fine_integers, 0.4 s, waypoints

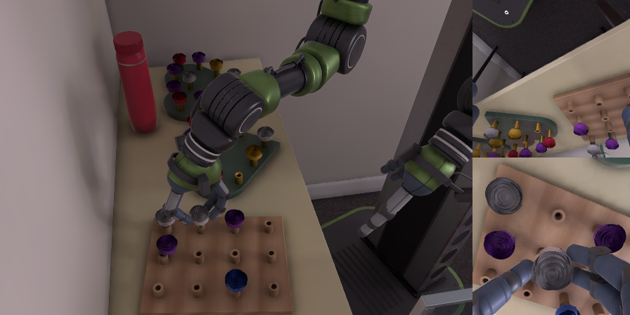R 573 -39 119, 0 0 -100, -100 3 0, 28, tips 0 -23 145, 12 22 146, -12 22 146. L 298 119 165, 21 -37 -91, 86 50 0, 126, tips 0 75 145, 12 -74 147, -12 -74 147. Base. Camera 746 409 744, -34 -61 -71, -87 49 0
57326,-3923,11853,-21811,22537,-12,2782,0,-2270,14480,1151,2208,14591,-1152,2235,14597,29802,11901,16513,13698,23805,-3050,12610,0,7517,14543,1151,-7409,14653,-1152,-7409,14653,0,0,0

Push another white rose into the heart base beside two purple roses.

48713,-16993,12922,-19372,24793,54,1282,0,-1936,14393,1151,1971,14551,-1151,2002,14555,29783,11827,16529,13697,23800,-3036,12610,0,7519,14542,1152,-7410,14652,-1152,-7410,14652,-10,-1,0
